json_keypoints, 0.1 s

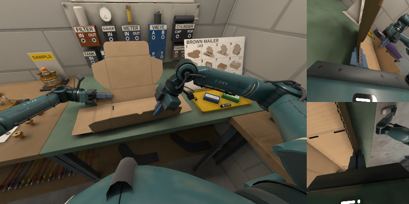R 398 -93 64, 4 44 -90, -99 -7 -8, 3. L 565 110 61, 0 -98 -20, -90 -9 42, 2. Base. Head -13 42. Camera 111 -18 396, 72 -16 -67, -22 -98 0
{"right": {"points": [392.6, -145.9, 171.7, 409.2, -92.0, 65.2, 386.8, -93.5, 63.4]}, "left": {"points": [564.5, 228.0, 85.3, 554.7, 109.4, 65.9, 574.9, 111.4, 56.3]}, "base": [0.0, 0.0, 0.000], "head": [-0.219, 0.740]}

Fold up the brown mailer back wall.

{"right": {"points": [396.6, -141.8, 164.3, 413.5, -89.3, 57.2, 393.6, -90.3, 55.5]}, "left": {"points": [558.5, 225.9, 75.1, 552.0, 107.3, 55.1, 571.7, 108.7, 50.7]}, "base": [0.1, 0.0, 0.000]}
